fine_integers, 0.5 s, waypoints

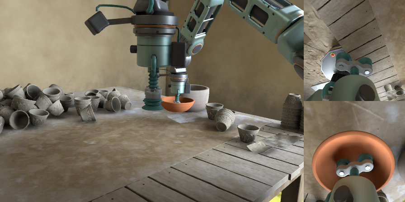R 364 -670 49, 1 0 -100, 0 -100 0, 0. L 458 -13 216, 0 0 -100, 0 -100 0, 40. Camera 460 443 323, 0 -98 -22, -100 0 2
36416,-66990,4922,31388,59,171,0,45847,-1284,21639,31410,1,-6,4000

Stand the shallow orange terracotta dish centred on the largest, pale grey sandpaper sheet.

33046,-69894,216,31418,-3,-2,0,45832,-1330,21592,31418,0,-1,4000
